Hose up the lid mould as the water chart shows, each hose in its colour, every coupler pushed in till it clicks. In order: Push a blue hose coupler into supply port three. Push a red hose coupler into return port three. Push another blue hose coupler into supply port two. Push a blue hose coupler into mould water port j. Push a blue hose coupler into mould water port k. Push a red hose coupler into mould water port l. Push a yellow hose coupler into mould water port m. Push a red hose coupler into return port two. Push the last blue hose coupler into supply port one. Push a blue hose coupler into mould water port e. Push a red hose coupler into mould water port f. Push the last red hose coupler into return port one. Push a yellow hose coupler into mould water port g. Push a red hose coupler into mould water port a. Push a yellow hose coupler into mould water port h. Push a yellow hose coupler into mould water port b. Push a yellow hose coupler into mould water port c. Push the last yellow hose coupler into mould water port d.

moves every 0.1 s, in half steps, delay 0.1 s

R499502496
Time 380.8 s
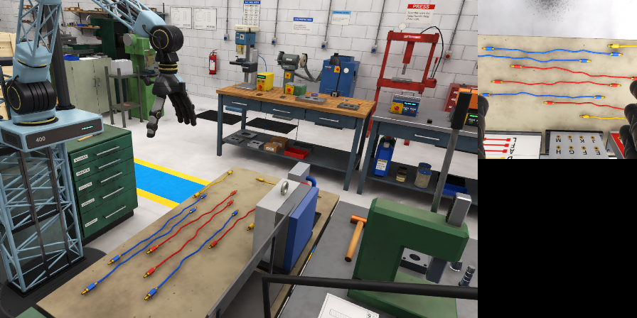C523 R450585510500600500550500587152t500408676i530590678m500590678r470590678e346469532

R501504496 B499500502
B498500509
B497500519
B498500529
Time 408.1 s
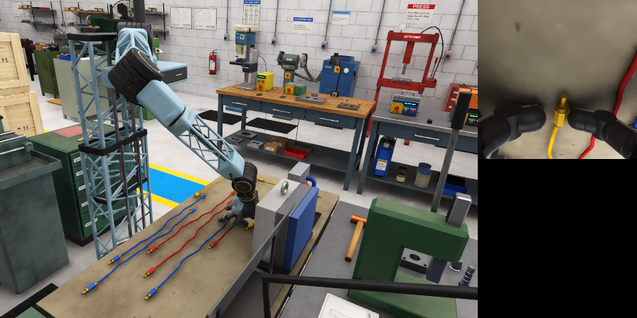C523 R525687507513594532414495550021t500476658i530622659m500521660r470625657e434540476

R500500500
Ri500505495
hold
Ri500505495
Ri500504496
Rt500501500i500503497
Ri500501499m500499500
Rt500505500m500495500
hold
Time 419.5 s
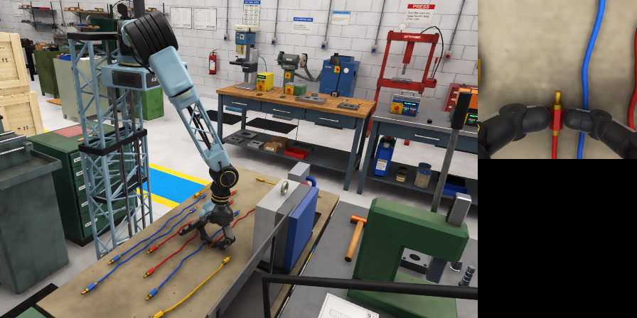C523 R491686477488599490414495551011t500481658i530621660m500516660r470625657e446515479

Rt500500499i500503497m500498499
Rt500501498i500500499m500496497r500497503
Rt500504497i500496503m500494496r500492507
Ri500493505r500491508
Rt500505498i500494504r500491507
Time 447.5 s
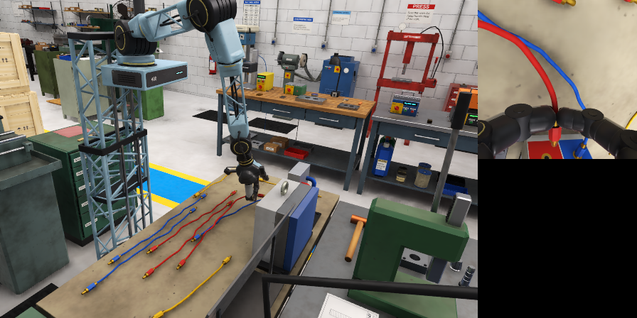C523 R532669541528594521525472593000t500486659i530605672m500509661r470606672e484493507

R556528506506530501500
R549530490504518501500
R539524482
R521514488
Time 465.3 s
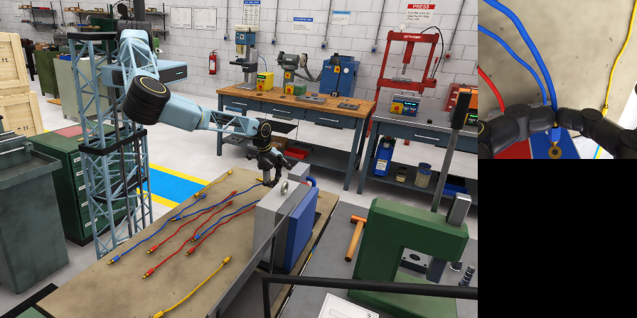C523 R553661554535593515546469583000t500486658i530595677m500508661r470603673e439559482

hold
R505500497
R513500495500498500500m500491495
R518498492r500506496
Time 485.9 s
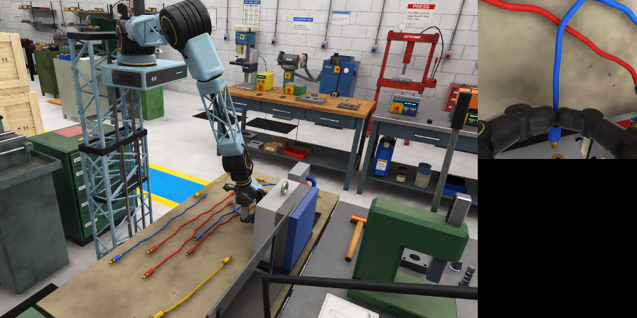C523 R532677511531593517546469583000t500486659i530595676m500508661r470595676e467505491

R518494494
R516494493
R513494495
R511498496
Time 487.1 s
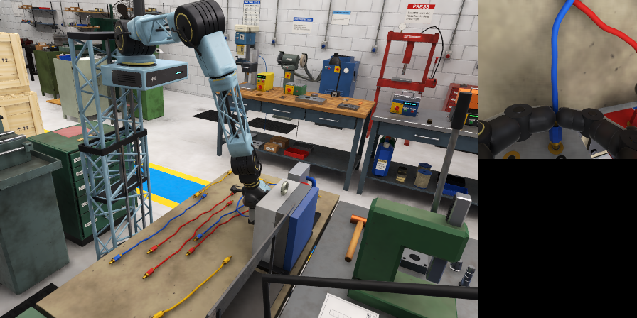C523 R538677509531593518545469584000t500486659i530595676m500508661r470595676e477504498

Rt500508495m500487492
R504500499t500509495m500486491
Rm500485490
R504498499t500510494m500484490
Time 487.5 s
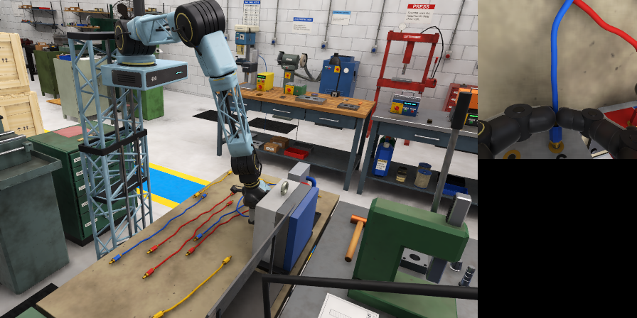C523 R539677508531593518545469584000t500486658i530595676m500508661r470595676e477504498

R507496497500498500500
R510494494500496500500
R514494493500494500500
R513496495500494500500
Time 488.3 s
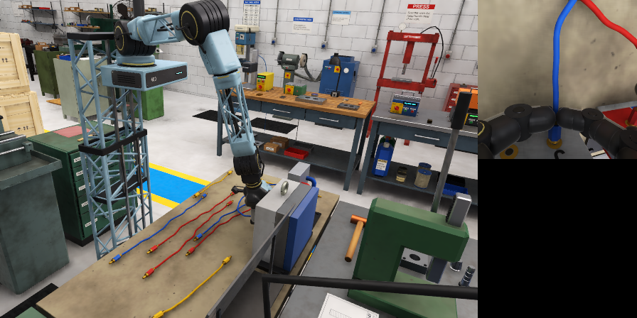C523 R540676508530593519541469586000t500486658i530595676m500509661r470595676e480503501

R523498487e515500514
R519498488e513498513
Re512500511
R519498488
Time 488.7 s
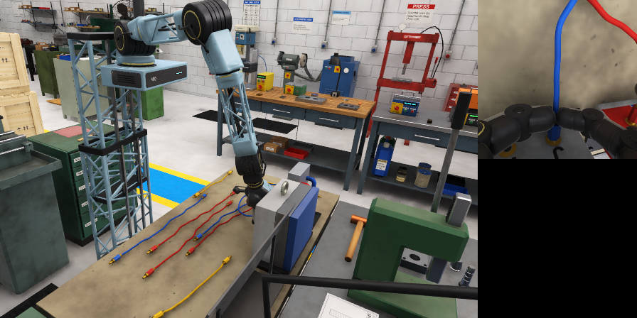C523 R541676507530593519541469586000t500486658i530595676m500509661r470595676e482503503

hold
hold
R510498494
R500498500
R500500500t500506496i500508496m500490493r500508496
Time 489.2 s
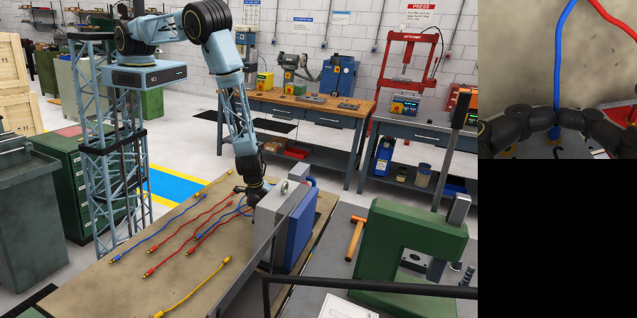C523 R541676507530593519541469586000t500486659i530595676m500509661r470595676e481503502

Rt500497499i500519490m500503497r500519490
Rt500492501i500523486m500511499r500523486
Rt500491501i500520486m500512500r500520486
Rt500492500i500512490m500511501r500512490
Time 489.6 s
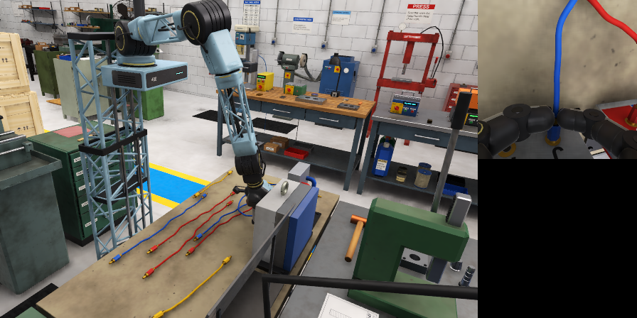C523 R541676507531593519541469586004t500484658i530612668m500511659r470612668e481503502

Rt500496499i500510491m500505500r500510491
Rt500499499i500508493m500501500
R498494502i500503497r500505496
R491470504i500503497r500505496e490472498
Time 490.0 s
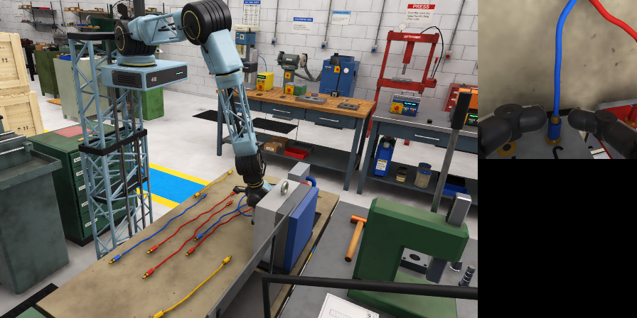C523 R541676507531593519541469586021t500477658i530620661m500521660r470620661e481503502

R486444507500502500500i500505496r500505496e479446495
R480430508498516500500i500505496r500502498e457436482
R474430508496528501500e434440467
R464442504494534501500i500504496e411460449
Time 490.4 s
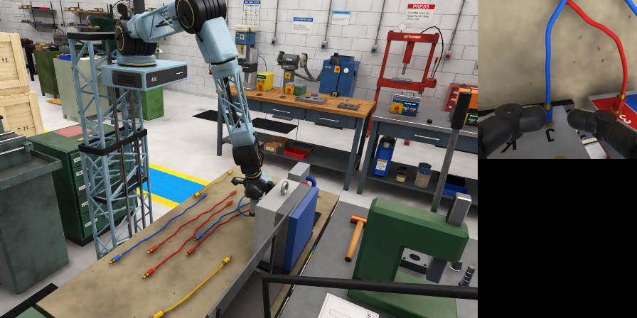C523 R538666509532593516545470584020t500477658i530621660m500521660r470624658e475493500

R458456497494536501500i500502498e400484441
R454470494494536501500
R450480493494536501500
R451486491495536503500
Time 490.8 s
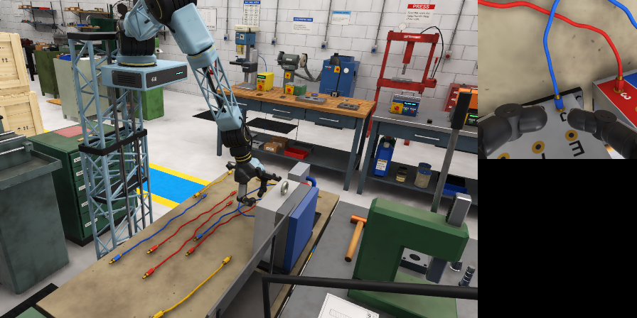C523 R529656508533594502567475570020t500477658i530624657m500521660r470624657e454489488

R453488490495536503500
R455494492493536503500e444522473
R451498489493536503500e455522480
R451498489493536505500e465520484
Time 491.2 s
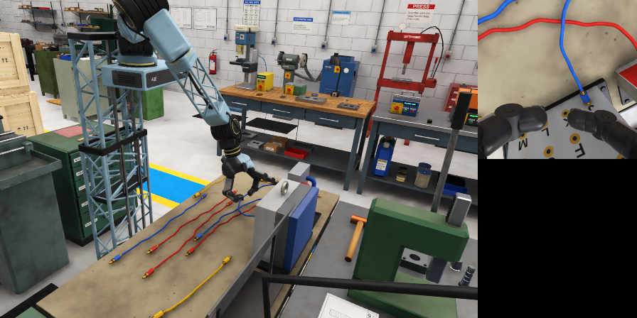C523 R518653506530595489584479550020t500477658i530625657m500520660r470624657e438494480

R453500490495536505500e472518488
R453502490495536505500
R453502490495536505500e498504500
R453502490494538507500e504500501
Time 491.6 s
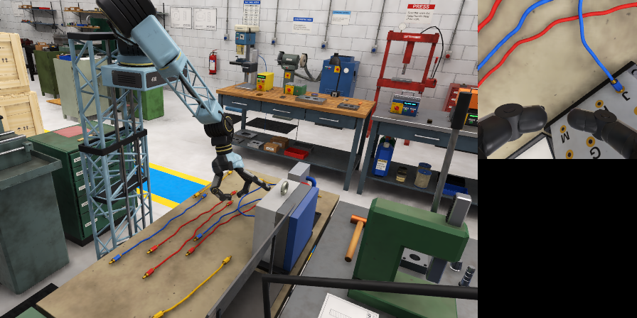C523 R507653503523595478595483526020t500477658i530625657m500520660r470624657e431498477

R453504490496536507500e497504497
R452506487496536507500
R448508486496536507500
R450514487496536507500
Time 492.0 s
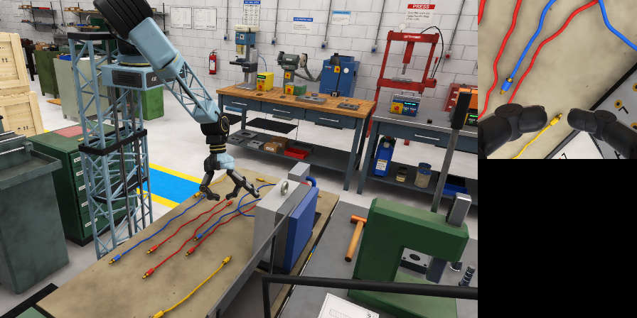C523 R496654500512595470599487498020t500477658i530625657m500520660r470624657e430499476

R450518487496538507500
R454532486498536508500
R462548487498536508500
R476560488498530508500e508562493
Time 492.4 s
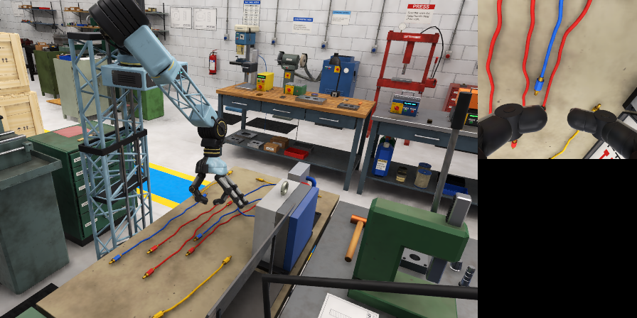C523 R485658497499594467595491471020t500477658i530625657m500520660r470624657e427504474

R490562492499520506500e509564496
R497540497499510504500
R500514500
hold
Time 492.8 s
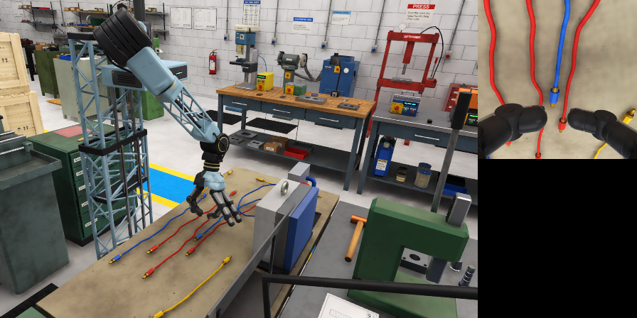C523 R481670495489594467589495456020t500477658i530625657m500520660r470624657e429516474

hold
R490520481500504500500
R482540463500506500500
R480552463500506498500
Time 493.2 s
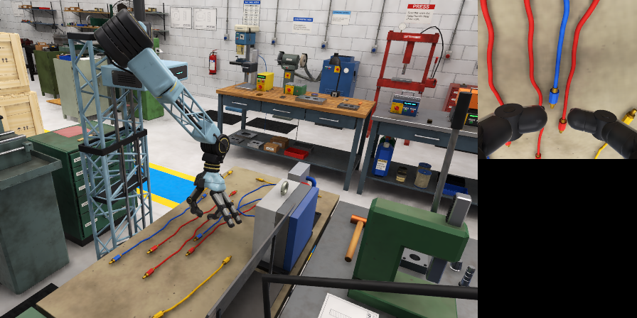C523 R481671494488594467589495454020t500477658i530625657m500520660r470624657e429517474

R486554472500506498500
R493548484e490542498
R497538497e492536498
R490520506500502500500
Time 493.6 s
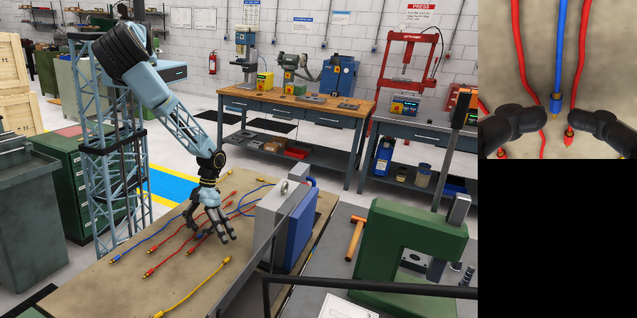C523 R477683488488594468587495451020t500477658i530625657m500520660r470624657e426525473

R486506509500506500500
R495500513
R506502518
R509504514
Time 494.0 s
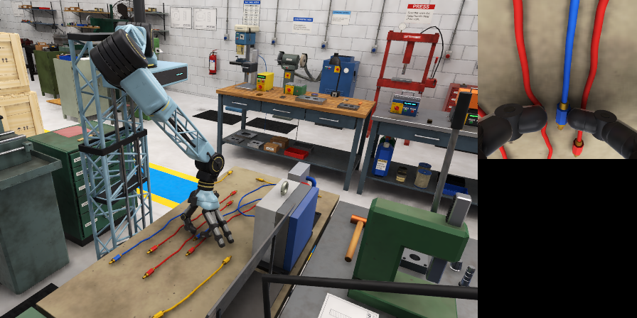C523 R475685489487594468586495448020t500477658i530625657m500521660r470624657e425529473

R504508509
R503510505
R503512505
Rt500498502
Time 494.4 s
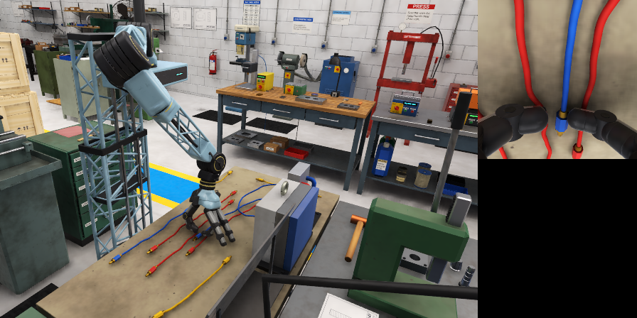C523 R477686491487594468586495449019t500478656i530625657m500521660r470624657e427530473

Rt500498503
Rt500497504
hold
Rt500496505
R500498502
R502490500t500496505
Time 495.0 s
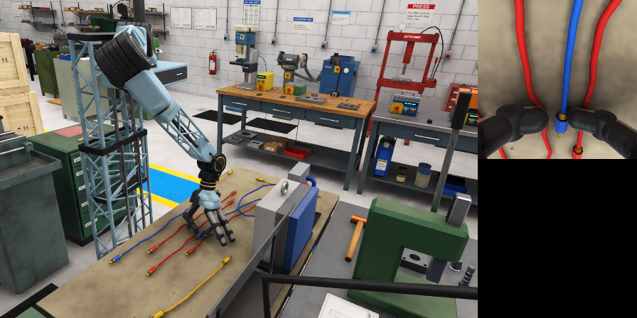C523 R477686492486594469586495449018t500479656i530625657m500520660r470624657e428530473

R508492500498498500500t500496504
R515498499498496500500
R511506498t500501499
R504510499t500502498
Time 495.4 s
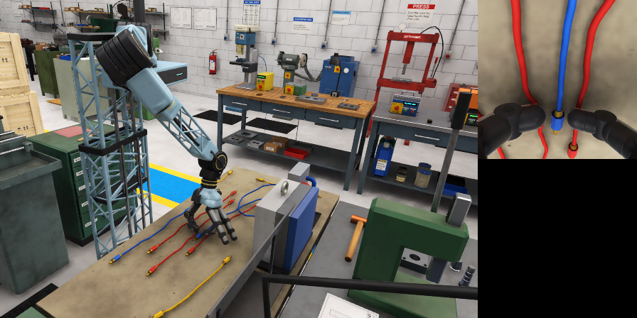C523 R479685492487594468587495450022t500475661i530625657m500520660r470624657e429528474

R502514500t500502498
R502514498t500502498
R502512498t500501500
hold
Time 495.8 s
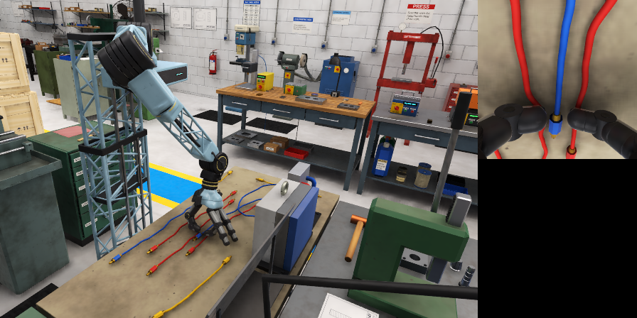C523 R479686492487594468587495450020t500478656i530625657m500520660r470624657e430529474

hold
R500500498t500498502m500499500
R500492498
Rt500501500i500498502m500496498r500498501
Rt500501501i500500499m500499500r500500499
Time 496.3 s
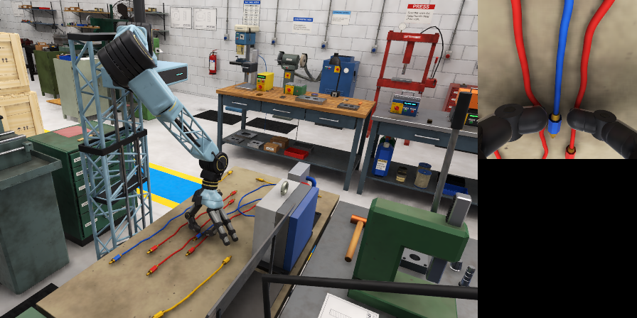C523 R479686491487594468587495450019t500477657i530625657m500520660r470624657e430529474

R500504500t500504501i500500499m500497501r500501499
R500510500t500503500i500499501m500496499r500500501
R500510500t500501500i500501499m500500501r500501500e494512499
R502510500m500498499
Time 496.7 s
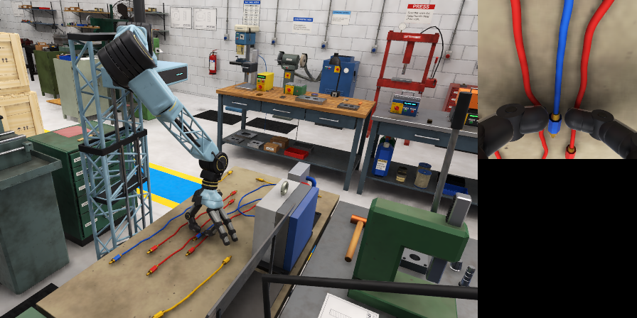C523 R479686492487594468587495450014t500480657i530624657m500517660r470625657e430529474

R502510498t500503499i500495504m500494497r500496503
Rt500500501i500500501m500497499r500499500
Rt500503500i500497503m500494497r500497502
Rt500498503i500503498m500502502r500503497
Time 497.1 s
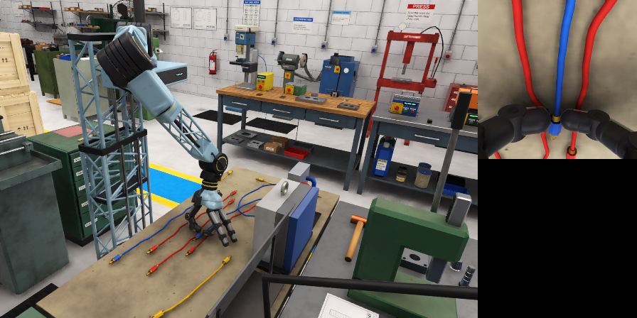C523 R479686491487594468587495450008t500481655i530622659m500513658r470621660e429530474

Rt500497503m500501502
Rm500499503
Rm500497501
Rm500496500
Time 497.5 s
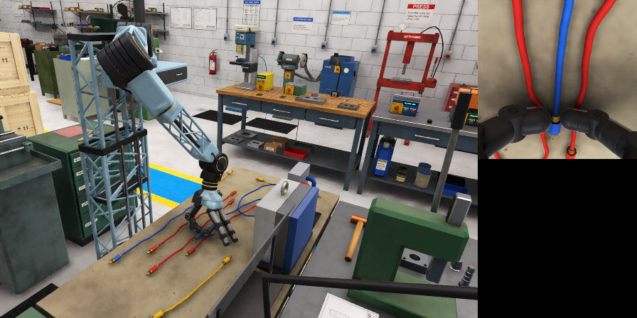C523 R479686491487594468587495450008t500481655i530625657m500513660r470624657e429530474

Rm500495500
Rm500495500
Rm500495500
Rt500501502i500499501m500497498r500499501
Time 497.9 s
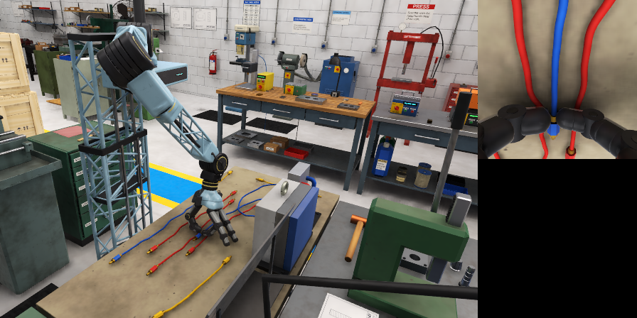C523 R479686491487594468587495450004t500481655i530625657m500508660r470624657e429530474

Rt500505500i500496503m500493495r500497503
Rt500508499i500492506m500488492r500494505
Rt500508498i500492507m500486491r500492506
Rt500508498i500492506r500492506
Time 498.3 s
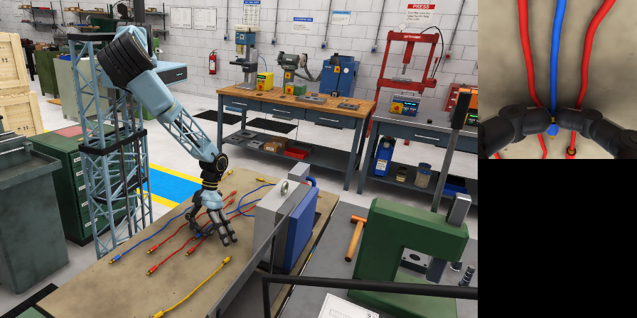C523 R479686491487594468587495450002t500482655i530621660m500508660r470622659e429530474

Rt500508498i500492506r500492506
Ri500490507r500492505
R500508500i500492506r500492505
Rt500508498m500485490r500492505
